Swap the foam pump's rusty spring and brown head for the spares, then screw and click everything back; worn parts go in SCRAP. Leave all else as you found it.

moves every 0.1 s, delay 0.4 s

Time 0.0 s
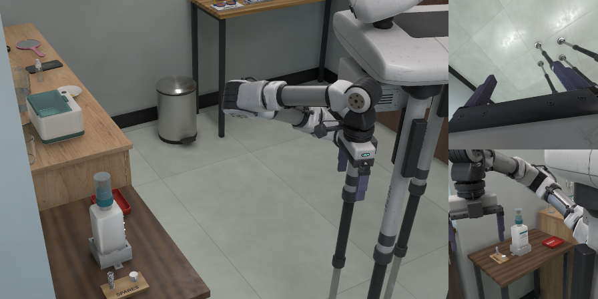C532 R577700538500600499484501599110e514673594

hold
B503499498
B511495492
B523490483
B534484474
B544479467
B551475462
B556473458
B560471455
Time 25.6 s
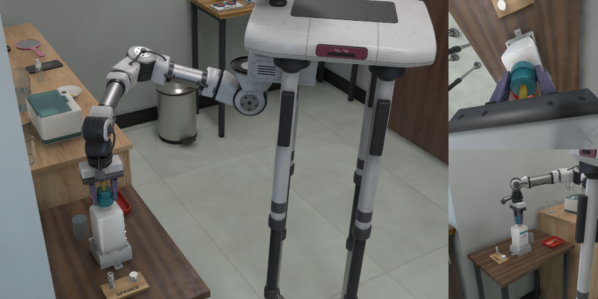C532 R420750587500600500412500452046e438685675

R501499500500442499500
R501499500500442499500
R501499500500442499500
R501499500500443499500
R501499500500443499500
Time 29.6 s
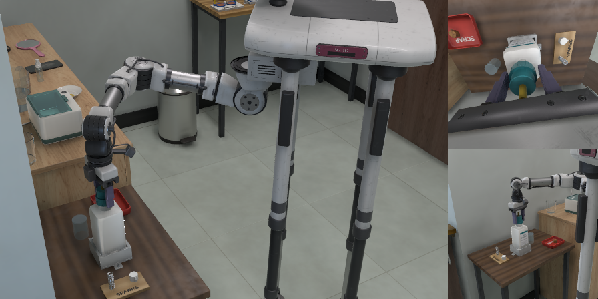C532 R420749587500600500539500408056e436692676

R499499500500559501482
R499499500500551500500
R499500500500540500500
R500500499500523500500
hold
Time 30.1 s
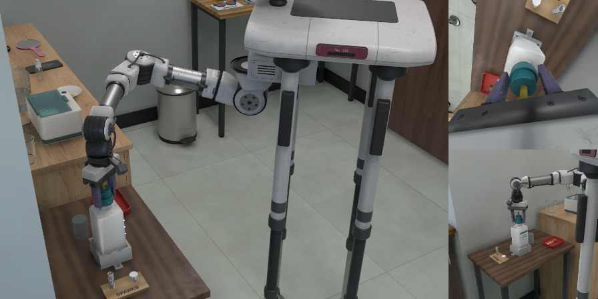C532 R420749587500600500431500428056e437686675

R500500500500501500500
hold
hold
hold
R501500500500477500500
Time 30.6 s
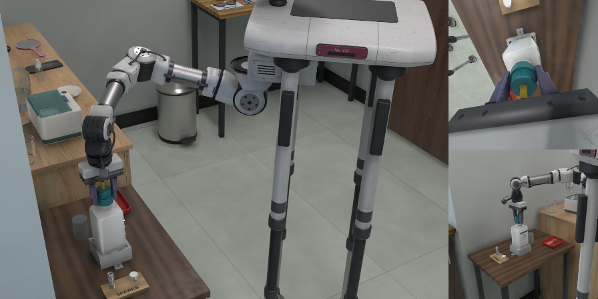C532 R420749587500600500413500450046e438684675

R501500500500453500500
R501500500500442499500e497513503
R501500500500442499500
R500500500500442499500
R500500500500441499500
R500500500500441499500
R501500500500442499500
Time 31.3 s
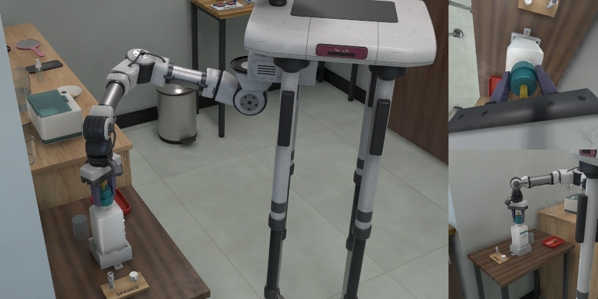C532 R420749587500600500469500405046e437688676

R501500500500442499500
R500500500500441499500
R500500500500441499500
R500500500501442499500
R500500500501442499500
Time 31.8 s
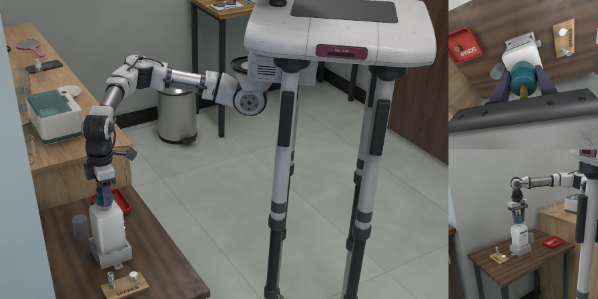C532 R420749588499600500567500426046e436693676

R500500500500441499500
R500500499500441499500
R500500499501442499500e499509499
R500500499501442499500
R500500499500441499500
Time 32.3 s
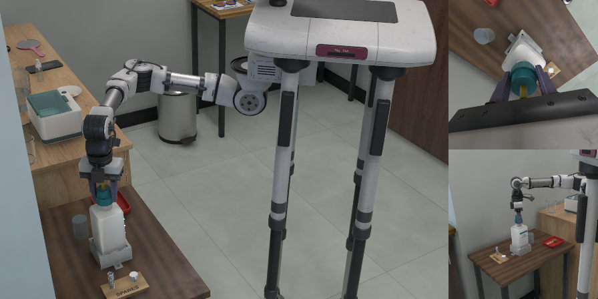C532 R419748588500600500599500510046e435696676

R501500499500441499500
R501500499500442499500
R501500499501442499500
R501500499500443500500
R501500500500450500500
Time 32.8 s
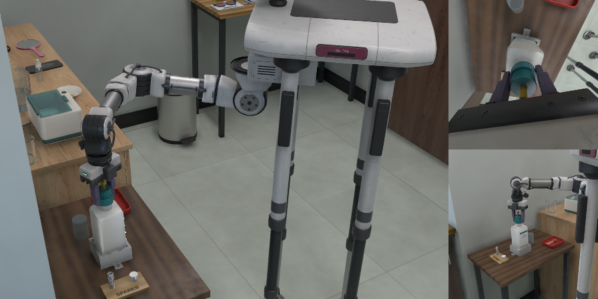C532 R419748587500600500540500592046e435699676

R501500500500462499510
R501500500501480500509
R501500500501500500500
R500500500500526500500
R500500500500548500500
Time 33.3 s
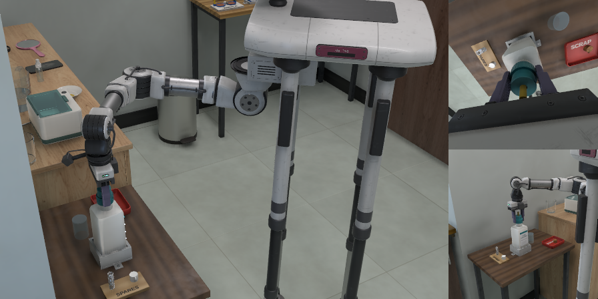C532 R419748587500600500448500585046e435701675

R500500501500558500500e500499501
R500500501500560500500
R499500501500561501500
R499500501500561501500
R500500501500561500500
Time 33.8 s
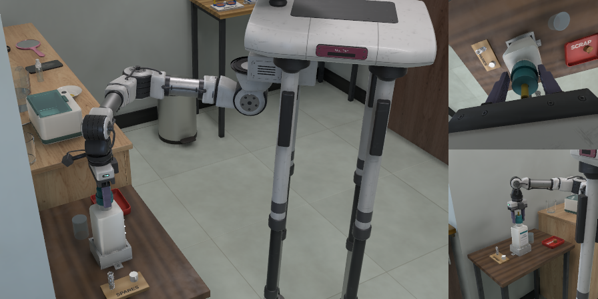C532 R419748587500600500480500598055e435700675

R501500501500561500500
R501500500500561500500
R500500500500560501500
R500500500500560501500
R501500500500561500500e501496502
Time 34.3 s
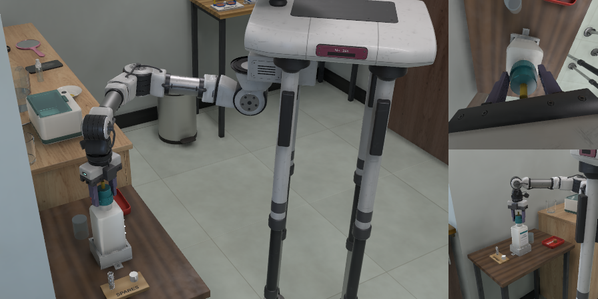C532 R419748588500600500578500563055e435697676

R501500500499561500500
R500500500500561501500
R500500500500560501500
R501500499500560500500
R500500499500561500500
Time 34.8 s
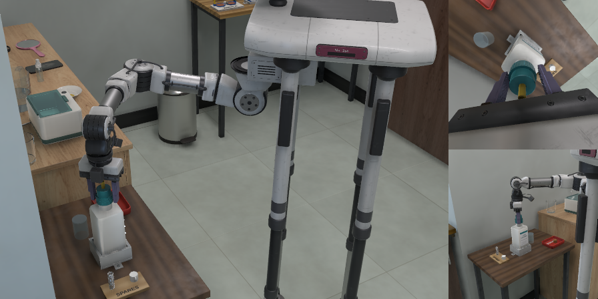C532 R420748588500600500592500460055e436694676

R500500500500561500500
R500500500500560500500
R499500500500559501483e502492500
R500500499500551501500
R500500499500540500500
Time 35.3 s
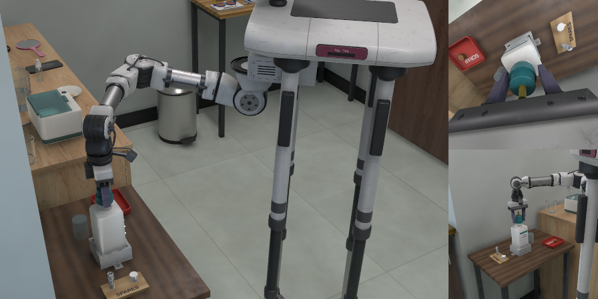C532 R420748587500600500496500400055e437689676

R500499500500523500500
hold
hold
hold
R500500500500500500490
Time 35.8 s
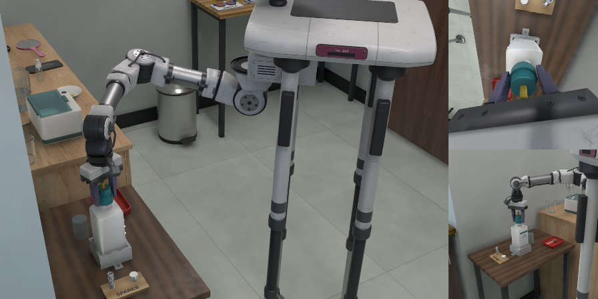C532 R420748587500600500428500431046e438686675

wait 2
R500500501500477500500
R500500501500453500500
R500499501500442499500
R500500500500442499500
R500500500500442500500
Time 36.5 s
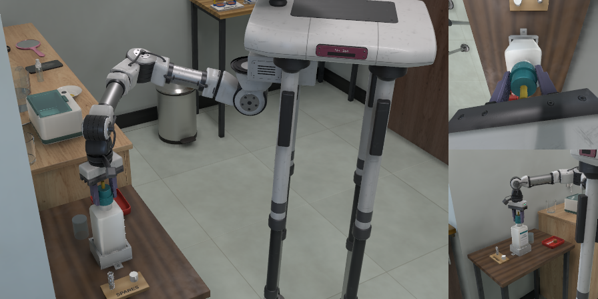C532 R420748587500600500433500425046e437686675

R500500500500441500500
R500500500500441499500
R500500499500442499500
R500500499500442500500
R500500499500441500500e498511499
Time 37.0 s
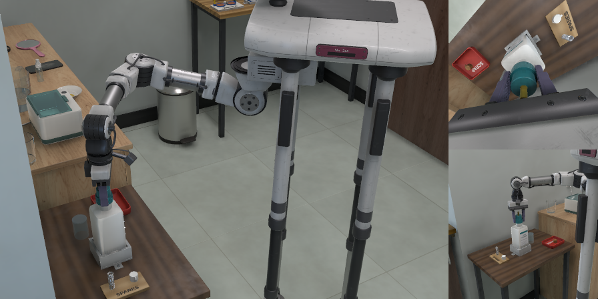C532 R420748588500600500531500405046e436691676

R500500499500441499500
R500500499500441499500
R500500499500442499500
R500500499500442499500
R500500499500441499500
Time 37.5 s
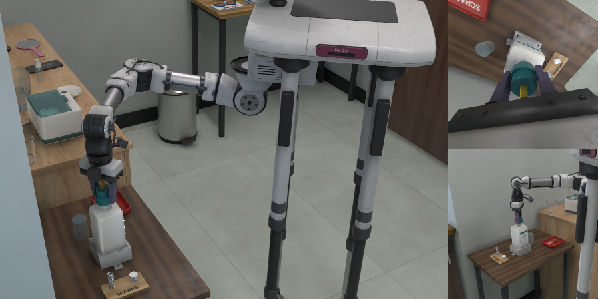C532 R419748588500600500599500490046e436695676

R500500499500441499500
R501500499500442499500
R501500499500442499500
R501500499500441499500
R501500499500441499500
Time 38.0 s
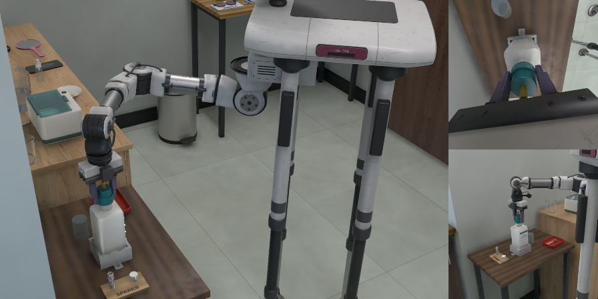C532 R419748587500600500566500575046e435698676

R501500500500441499500
R501500500500443499500
R502500500500451500500
R502500499500462500510
hold
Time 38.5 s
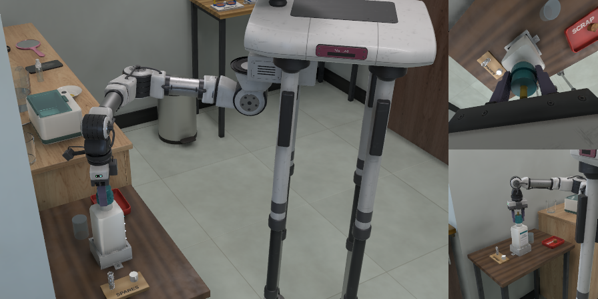C532 R419748587500600500468500595046e435700675

R501500500500500500500
R500500500500526500500e500501500
R499500501500547500500
R500500501500558500500
R500500501500561500500
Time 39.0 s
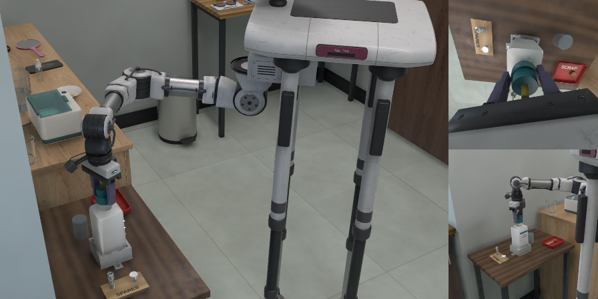C532 R420748587500600500426500567056e435701675

R500500501500561500500
R499500501500561500500
R500500501500561500500e500498501
R501500500500560500500
R501500500500560501500
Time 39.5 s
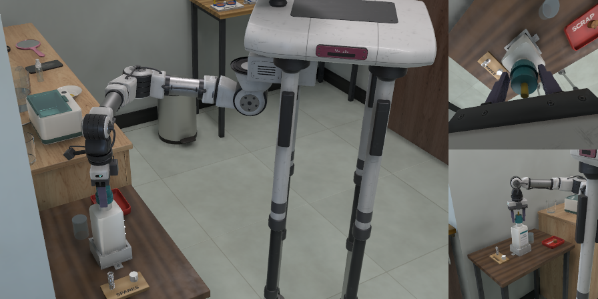C532 R420748587500600500514500599056e435699675

R500500501500561501500
R500500501500561501500
R500500500500560500500
R501500500500560500500
R501500500500561500500
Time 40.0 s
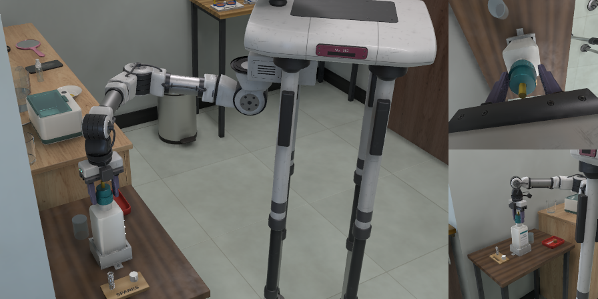C532 R420748588500600500594500534056e435697676

R500500500500561501500
R500500500500561501500
R501500499500560501500e501496500
R500500499500560501500
R500500499500561500500
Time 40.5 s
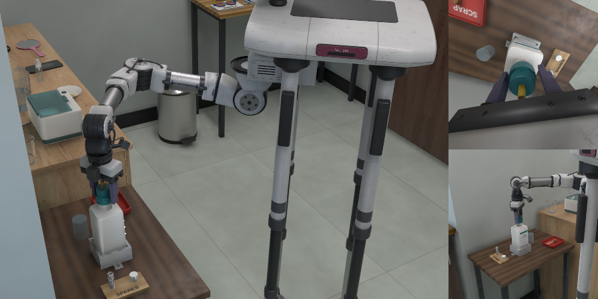C532 R420748588500600500574500432056e436693676

R500499500500559500482
R500500500500551500500
R499500500500540501500
R500500500500523500500
hold
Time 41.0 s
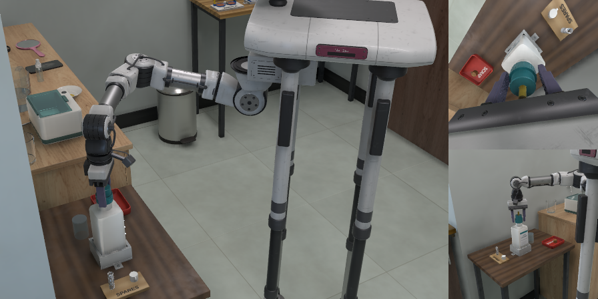C532 R420748587500600500466500406056e437689676

R500500500500501500500
hold
hold
hold
R501500500500477500500
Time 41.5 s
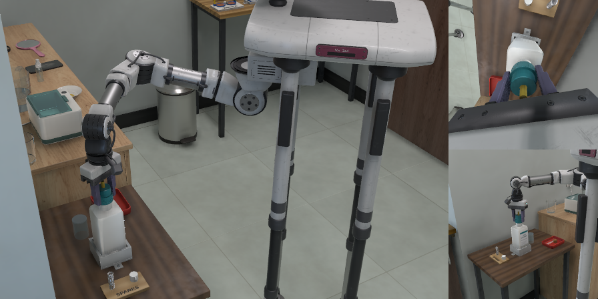C532 R420748587500600500441500419046e437687675

R501500500500453500500
R501499500500442499500
R500499500500442499500
R500499500500442499500
R500499500500441499500
R500499500500441499500
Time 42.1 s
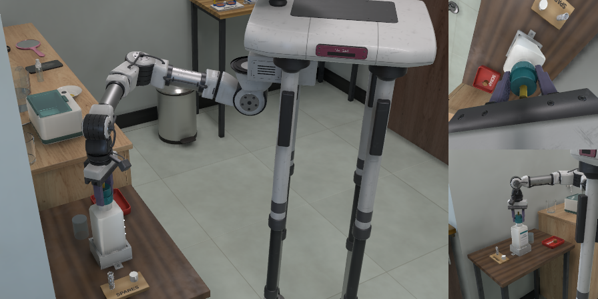C532 R420748587500600500490500401046e437689676

R500499500500442499500
R500499499500442499500
R501499499500441499500
R501499499500441499500
R500499499500442499500
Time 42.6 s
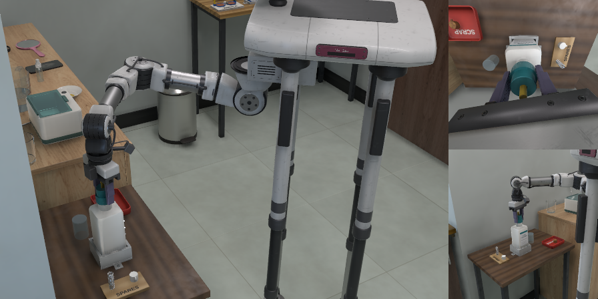C532 R419748588500600500587500450046e436693676

R500499499500442499500
R500499499500441499500e499508499
R501499499501441499500
R501499499501442499500
R501499499501442499500
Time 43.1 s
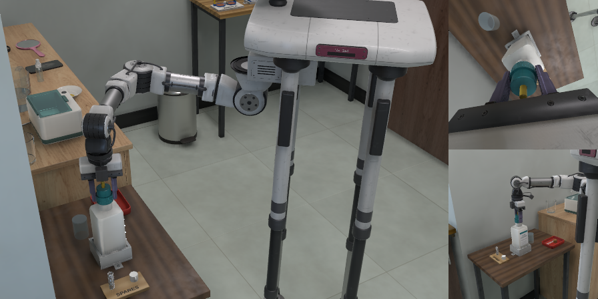C532 R419747588499600500586501550046e435696676

R500499500500441499500
R501499500500441499500
R501499500501442499500
R501499499501442500500
R501499500501443500500
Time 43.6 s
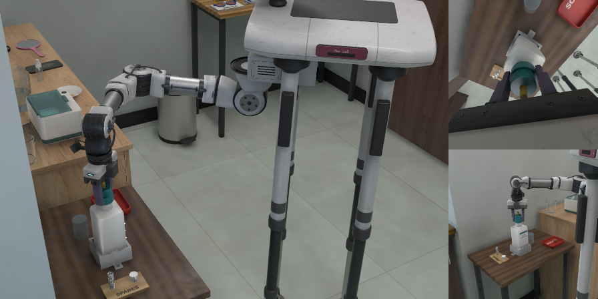C532 R419747587500600500510500600046e435699675

R501499500501450500500e499507497
R501499500501461500500
R501498499500478500500
R501497500
R501497500
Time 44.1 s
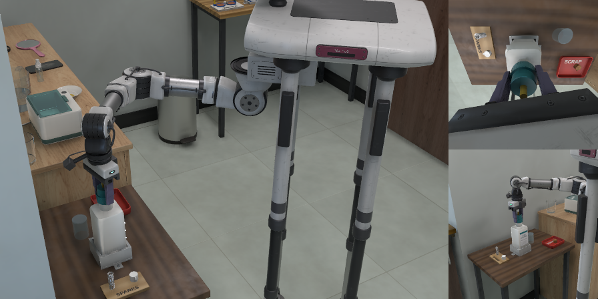C532 R419747587500600500417500556046e435702675

hold
hold
R500485500
R500470500
R500460500
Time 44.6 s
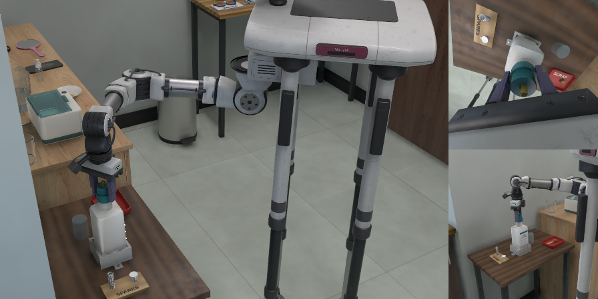C532 R419746587500600500411500546046e435702675

R502461500e505472497
R509472506500502500500e506470506
R520488512500504500500e504482515
R532510519500508500500e501498525
R539530523500511499500
